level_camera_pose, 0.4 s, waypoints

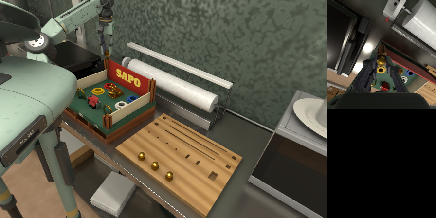R -254 450 1095, 0 100 0, 99 0 -13, 21. Base. Camera 704, 6 59 80, 99 -11 0
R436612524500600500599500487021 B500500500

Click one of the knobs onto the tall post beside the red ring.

R437613524500600500599500487010
